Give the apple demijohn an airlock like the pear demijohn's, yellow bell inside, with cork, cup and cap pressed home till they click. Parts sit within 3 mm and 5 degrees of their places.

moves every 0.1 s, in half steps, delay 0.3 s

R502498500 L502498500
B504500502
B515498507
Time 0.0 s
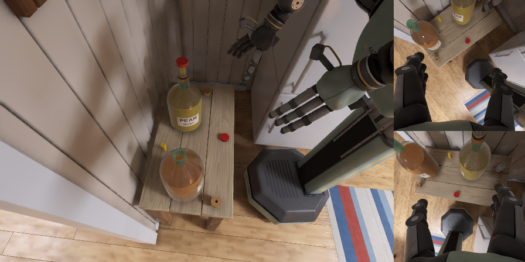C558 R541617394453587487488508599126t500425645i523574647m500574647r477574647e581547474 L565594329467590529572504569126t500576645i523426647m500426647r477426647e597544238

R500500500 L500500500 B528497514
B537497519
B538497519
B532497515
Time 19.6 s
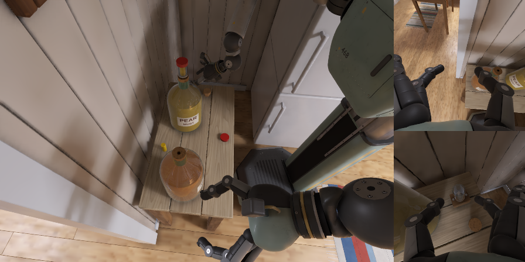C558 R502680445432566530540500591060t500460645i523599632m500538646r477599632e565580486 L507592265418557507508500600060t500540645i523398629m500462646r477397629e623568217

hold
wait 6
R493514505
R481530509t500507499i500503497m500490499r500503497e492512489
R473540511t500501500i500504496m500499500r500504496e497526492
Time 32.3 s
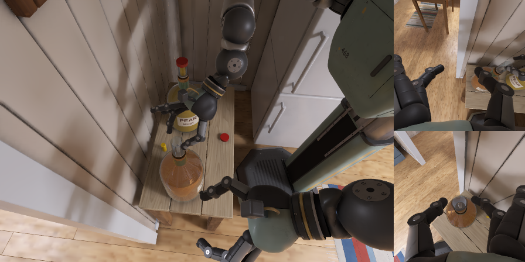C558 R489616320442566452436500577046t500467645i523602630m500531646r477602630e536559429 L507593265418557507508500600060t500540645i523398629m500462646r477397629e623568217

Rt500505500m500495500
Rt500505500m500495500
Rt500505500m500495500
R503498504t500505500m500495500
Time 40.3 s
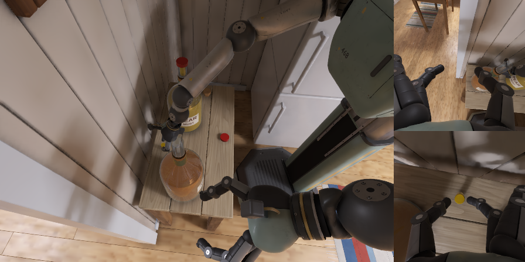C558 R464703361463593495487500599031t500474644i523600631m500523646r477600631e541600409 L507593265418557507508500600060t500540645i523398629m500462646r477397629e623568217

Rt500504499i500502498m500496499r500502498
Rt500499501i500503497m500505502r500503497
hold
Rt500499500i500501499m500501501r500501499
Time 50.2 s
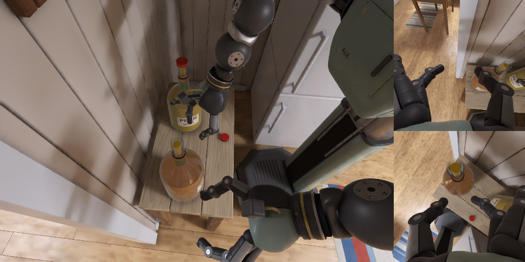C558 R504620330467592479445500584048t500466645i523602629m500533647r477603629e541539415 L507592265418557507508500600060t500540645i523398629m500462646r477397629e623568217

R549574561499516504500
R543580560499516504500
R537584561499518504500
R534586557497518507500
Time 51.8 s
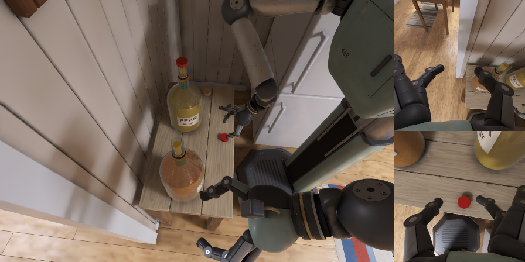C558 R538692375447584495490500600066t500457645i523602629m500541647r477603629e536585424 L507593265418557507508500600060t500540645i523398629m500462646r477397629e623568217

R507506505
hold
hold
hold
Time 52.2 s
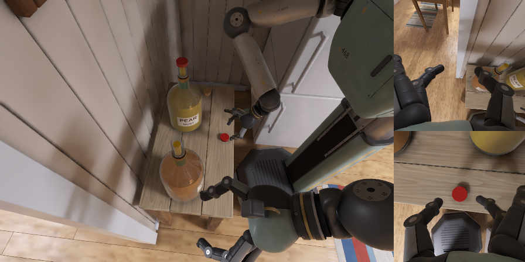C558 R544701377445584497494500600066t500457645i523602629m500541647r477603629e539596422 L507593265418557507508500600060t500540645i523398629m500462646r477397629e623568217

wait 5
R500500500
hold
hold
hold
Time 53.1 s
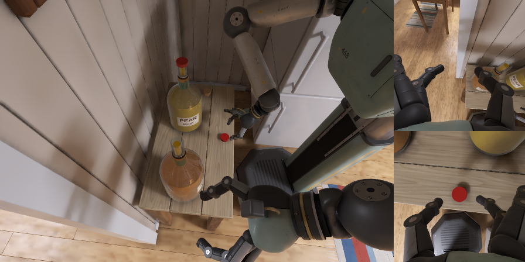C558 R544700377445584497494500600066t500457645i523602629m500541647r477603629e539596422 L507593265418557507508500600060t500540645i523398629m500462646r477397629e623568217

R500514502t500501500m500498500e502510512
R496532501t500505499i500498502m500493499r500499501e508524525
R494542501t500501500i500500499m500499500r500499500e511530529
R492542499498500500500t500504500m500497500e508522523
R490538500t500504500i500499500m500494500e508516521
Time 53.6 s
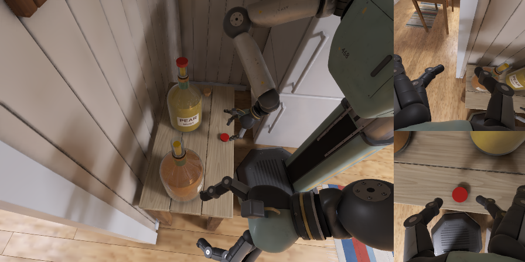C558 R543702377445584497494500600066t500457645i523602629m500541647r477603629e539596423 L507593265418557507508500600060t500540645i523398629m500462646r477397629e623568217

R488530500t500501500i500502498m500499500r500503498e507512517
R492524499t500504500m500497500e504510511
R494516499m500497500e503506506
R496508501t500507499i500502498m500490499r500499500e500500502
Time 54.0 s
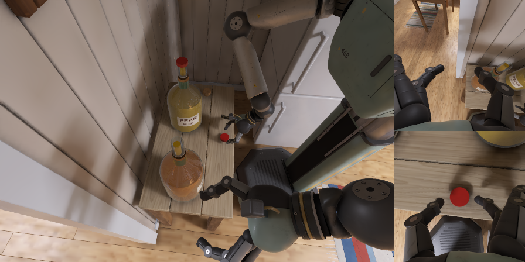C558 R541711377445584497494500600058t500461645i523599632m500537646r477599633e541602428 L507592265418557507508500600060t500540645i523398629m500462646r477397629e623568217

Rt500502500i500504497m500499500r500501499
Ri500503498
hold
Rt500502501i500503497m500502501
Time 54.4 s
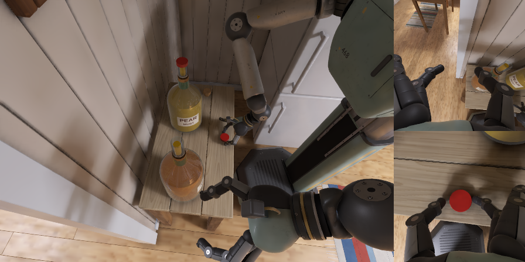C558 R539715376445584496494501600051t500463645i523599632m500532646r477602630e542604430 L507592265418557507508500600060t500540645i523398629m500462646r477397629e623568217

R503502506t500502500m500498500e503506506
Rt500506499i500498501m500491498r500497503e504508511
Rt500512498i500494505m500483496r500494505
Rt500515497m500481495
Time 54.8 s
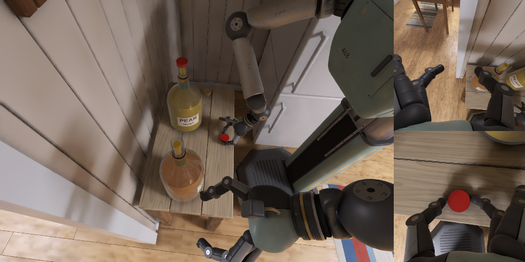C558 R539715376445584496494501600049t500464645i523601631m500531646r477603629e542604430 L507593265418557507508500600060t500540645i523398629m500462646r477397629e623568217

R503502506i500494505m500485496r500494505
Rt500515497i500494505m500485496r500494505
Ri500493505r500494505
Ri500493504m500484496r500494505
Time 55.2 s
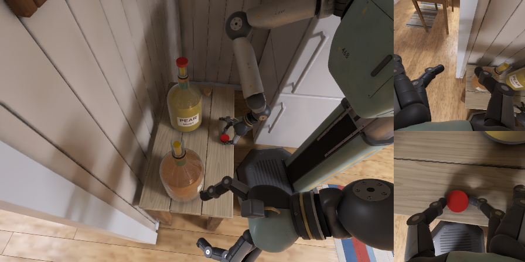C558 R539715377445584496494501600040t500466644i523598633m500524645r477598633e543604432 L507593265418557507508500600060t500540645i523398629m500462646r477397629e623568217

R501498504i500493504r500493505
R498476500500498500500i500493504m500483495
R495448493500496500500i500493504
R485426482500492500500i500493504m500482494r500497502
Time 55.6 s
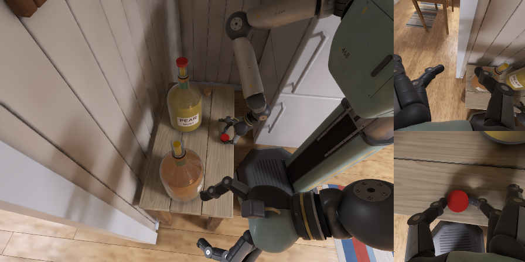C558 R539715377445584496494501600039t500468644i523590639m500525645r477595636e543605432 L507593265418557507508500600060t500540645i523398629m500462646r477397629e623568217

R473414472500488500500
R467408463500486500500
R463404460500484500500
R463406460500482500500
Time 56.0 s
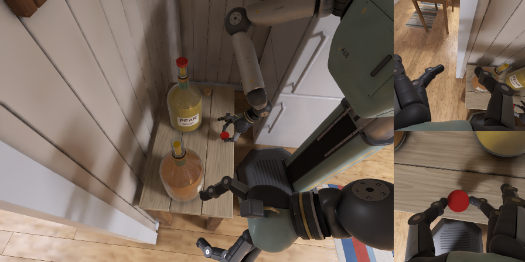C558 R538707376446584495492500600039t500469644i523583643m500525646r477589640e542601435 L506593265418557507508500600060t500540645i523398629m500462646r477397629e623568217

R462406458500480502500
R464408457500478502500
R464406456500478500500
R468408455500478500500
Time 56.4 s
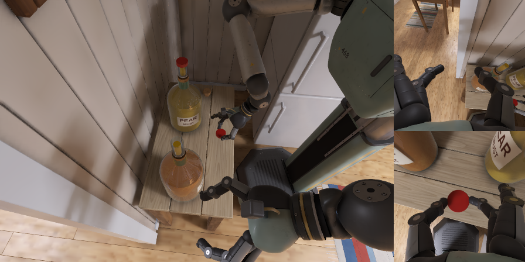C558 R529685366447584488479501598039t500469644i523580645m500525646r477589640e538588435 L507593265418557507508500600060t500540645i523398629m500462646r477397629e623568217

R467406453500478500500
R467408453500478500500
R467410453500478500500
R466406453498478500500
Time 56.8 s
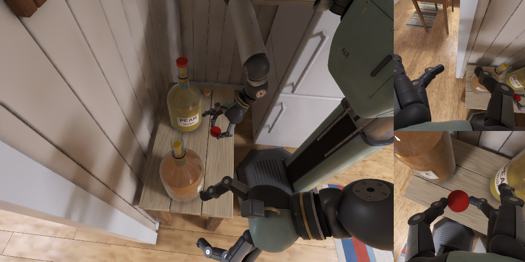C558 R521665356449584480463500593039t500469644i523580645m500525646r477588640e536574435 L507593265418557507508500600060t500540645i523398629m500462646r477397629e623568217

R464406456498480500500
R463408460500482500500
R464408457500482500500
R467412459498484500500
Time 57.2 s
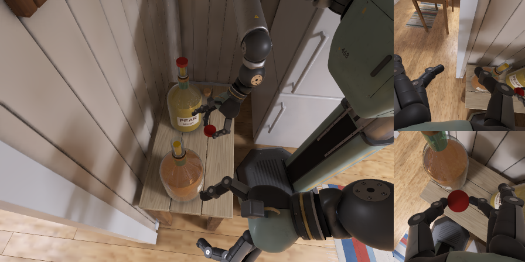C558 R515647346453584473450500586039t500469644i523580645m500525646r477588640e537562435 L507593265418557507508500600060t500540645i523398629m500462646r477397629e623568217

R468420465498486500500
R473432472500490500500
R480448479500494500500
R488468490
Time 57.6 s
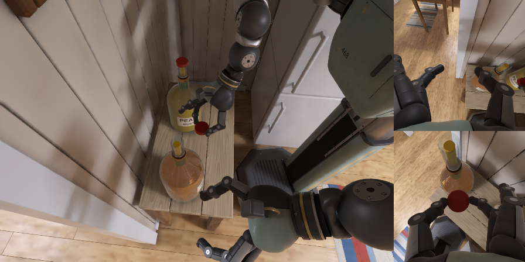C558 R506625335458584465437500578039t500469644i523580645m500525646r477588640e538552433 L507593265418557507508500600060t500540645i523398629m500462646r477397629e623568217

R498490498
hold
hold
hold
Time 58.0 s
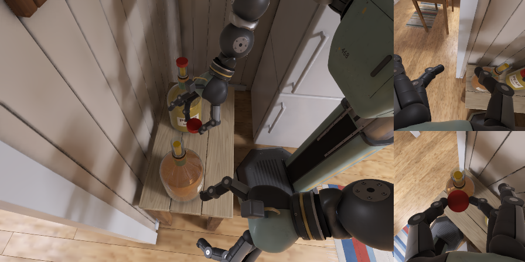C558 R501614330460584463433500574039t500469644i523580645m500525646r477588640e539547430 L507593265418557507508500600060t500540645i523398629m500462646r477397629e623568217

hold
R503498504500498500500
hold
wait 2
R488498490
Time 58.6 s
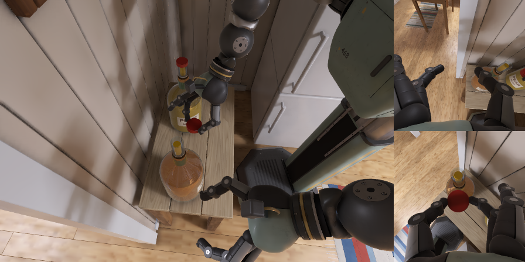C558 R501614330460584463432500574039t500469644i523580645m500525646r477588640e539547430 L507593265418557507508500600060t500540645i523398629m500462646r477397629e623568217

R474498476
R466500469
R466498469
R469498473
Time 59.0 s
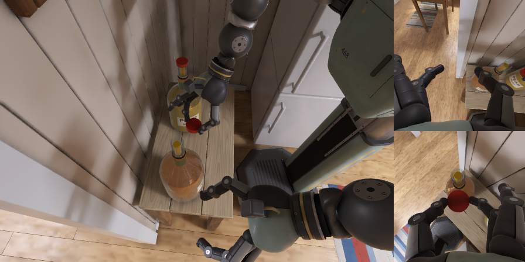C558 R500614329460584463432500573039t500469644i523580645m500525646r477588640e539547429 L507592265418557507508500600060t500540645i523398629m500462646r477397629e623568217

R474498478
R483502485
R488508492
R495512497
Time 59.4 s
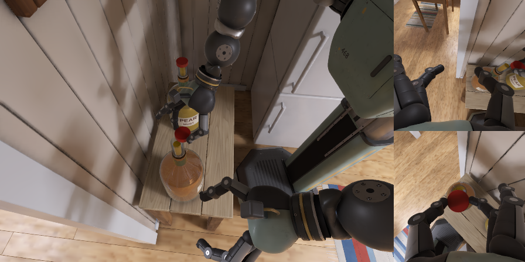C558 R492614322460584463432500573039t500469644i523580645m500525646r477588640e538548421 L507593265418557507508500600060t500540645i523398629m500462646r477397629e623568217

R500514502
R503516504
R503516504
R502514502
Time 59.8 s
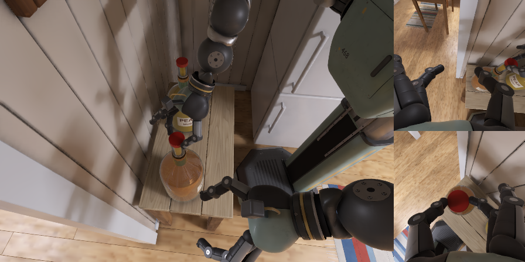C558 R489616319460584463432500573039t500469644i523580645m500525646r477588640e538549417 L507593265418557507508500600060t500540645i523398629m500462646r477397629e623568217

R502510502
hold
hold
Rt500506499m500490497
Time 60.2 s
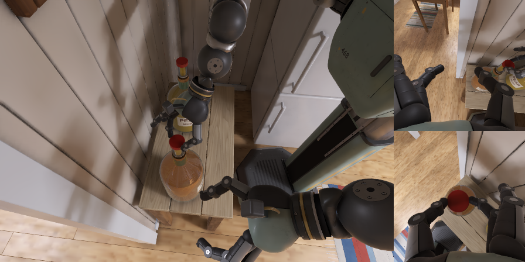C558 R489620319460584463432500574039t500469644i523580645m500525646r477588640e537551417 L507593265418557507508500600060t500540645i523398629m500462646r477397629e623568217

R502500502t500501500m500499500
R502498502t500499500m500501500
Rt500499500
R503496504t500499500
Rt500498500m500501500
R503488504t500495500i500501499m500505500r500501499
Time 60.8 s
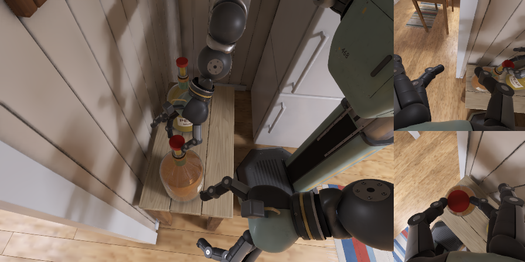C558 R489620319460584463432500574041t500468645i523580645m500527646r477588640e537551417 L507593265418557507508500600060t500540645i523398629m500462646r477397629e623568217

R502480502t500494500i500512493m500508500r500507495
R501474504t500496500i500516490r500509494
R497476509t500499500i500516490r500509493
R486484523i500513491r500507494
R474492537i500509493m500500501r500504497
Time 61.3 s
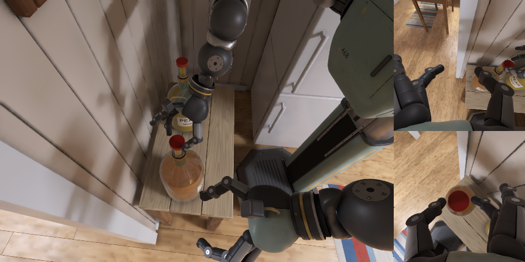C558 R489617319460584463432500573051t500463645i523585642m500532646r477591638e538550417 L507593265418557507508500600060t500540645i523398629m500462646r477397629e623568217

R474500537m500500501r500503497
R482506527r500504497
R494510511r500505496
R501514504i500501499
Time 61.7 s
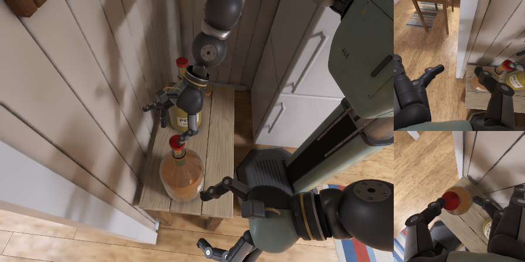C558 R485615324460584463432500574055t500463645i523600631m500535646r477597634e538549420 L507593265418557507508500600060t500540645i523398629m500462646r477397629e623568217

R502520502
R503526504
R501534504
R501542504r500502498
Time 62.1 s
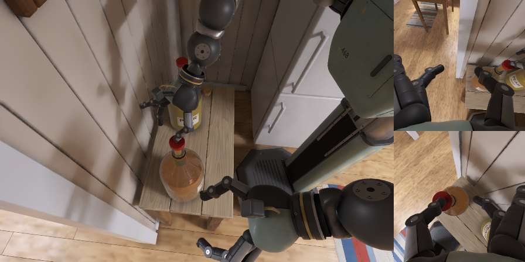C558 R483617326460583462432501574054t500463644i523602630m500535647r477602630e538550423 L507592265418557507508500600060t500540645i523398629m500462646r477397629e623568217

Rt500498502
R501540506
Rt500497503
hold
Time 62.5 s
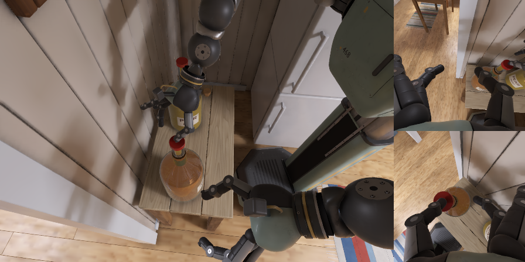C558 R483617326460582459432503574052t500465643i523602629m500535647r477601630e537552424 L507592265418557507508500600060t500540645i523398629m500462646r477397629e623568217

R501536504t500495503m500502500
R501526504t500494503
R501514504t500494503
R502500502t500494503
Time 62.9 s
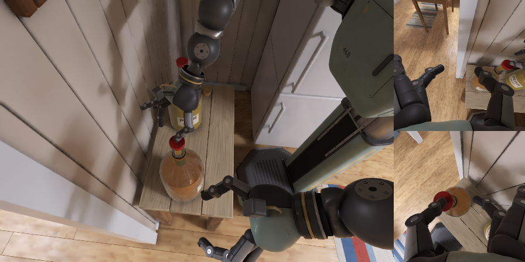C558 R483617326461582459432504573052t500465644i523602629m500535647r477601631e537552425 L507592265418557507508500600060t500540645i523398629m500462646r477397629e623568217

R504486501
R508464501505500505500t500495501
R516442507499500506500t500498499m500502500
R536438530493498509500t500497498m500506500
